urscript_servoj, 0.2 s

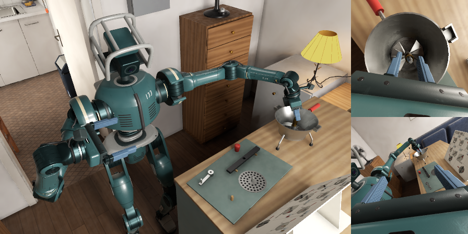R joints 69 39 -14 91 -50 88 -15, 424 -168 457, -8 99 -15, 97 4 -25, 110. L joints 100 83 -90 69 -105 82 36, 433 686 165, 22 27 -94, 78 -63 0, 35. Torso joints 428. Base. Camera 1027 -327 978, -69 39 -61, 52 85 -4
servoj([1.2121, 0.6870, -0.2521, 1.5882, -0.8703, 1.5379, -0.2612]) # right
rq_move(0) # right
servoj([1.7396, 1.4548, -1.5735, 1.2029, -1.8250, 1.4395, 0.6357]) # left
rq_move(173) # left
set_torso([0.428])
set_base([0.000, 0.000, 0.0000])

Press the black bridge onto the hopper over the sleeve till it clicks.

servoj([1.7895, 1.4302, -1.5273, 1.1916, -1.8511, 1.5394, 0.6272]) # left
rq_move(143) # left
set_base([0.000, 0.000, 0.0001])
